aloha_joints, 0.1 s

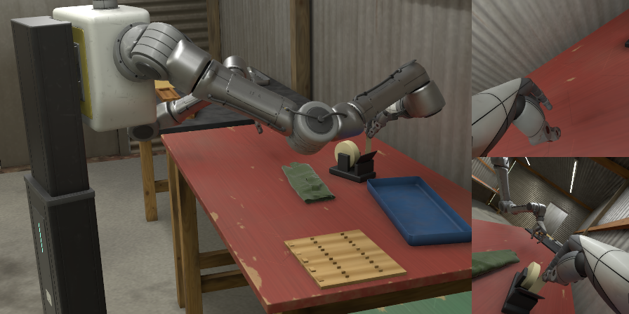R joints 46 35 -9 64 104 -91 -71, 707 -234 150, 1 50 -87, 2 87 50, 0, tips 17 44 136, 18 58 136, 7 47 76, -11 43 67. L joints 25 23 -25 110 14 -88 33, 645 202 75, 0 0 -100, -100 7 0, 24, tips 14 -22 134, 16 -79 135, 7 -47 80, -11 -44 71. Torso joints 751. Base. Camera -512 -1651 680, 46 83 -31, 87 -50 -4
[0.431, 0.410, -0.439, 1.916, 0.241, -1.528, 0.584, 0.23, 0.014, -0.022, 0.134, 0.016, -0.079, 0.135, 0.007, -0.047, 0.080, -0.011, -0.044, 0.071, 0.803, 0.618, -0.160, 1.114, 1.817, -1.580, -1.245, 0.00, 0.017, 0.044, 0.136, 0.018, 0.058, 0.136, 0.007, 0.047, 0.076, -0.011, 0.043, 0.067, 0.751, 0.000, 0.000, 0.000]

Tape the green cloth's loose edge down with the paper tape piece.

[0.431, 0.410, -0.439, 1.915, 0.241, -1.527, 0.584, 0.23, 0.014, -0.022, 0.134, 0.016, -0.079, 0.135, 0.007, -0.047, 0.080, -0.011, -0.043, 0.071, 0.818, 0.635, -0.148, 1.136, 1.832, -1.594, -1.207, 0.00, 0.020, 0.067, 0.127, 0.022, 0.036, 0.127, 0.007, 0.047, 0.073, -0.011, 0.043, 0.064, 0.751, 0.000, 0.000, 0.000]
